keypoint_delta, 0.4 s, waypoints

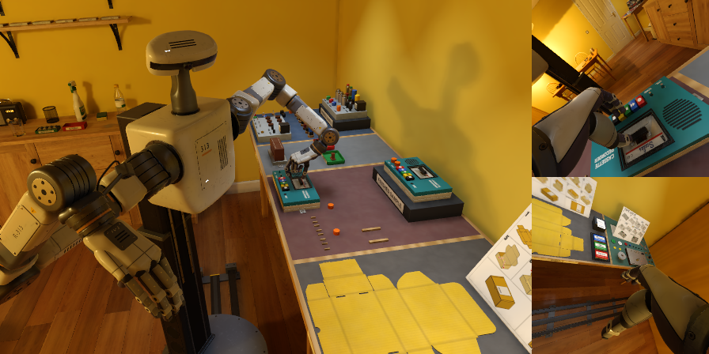R -217 468 475, 0 100 0, 90 0 -44, 96, tips 15 -12 123, 21 106 124, 4 106 125, -13 107 122, -28 104 102. L 88 799 1465, -20 98 -1, 98 20 9, 41, tips 12 -15 126, 23 -71 125, 6 -71 125, -10 -40 66, -21 -39 60. Base. Camera 891, -2 48 88, 100 5 0

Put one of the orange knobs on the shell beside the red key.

R499501499500500500500500500 L547513363515497500529510499t503493498i500501500m500500500l499500499 B500500500
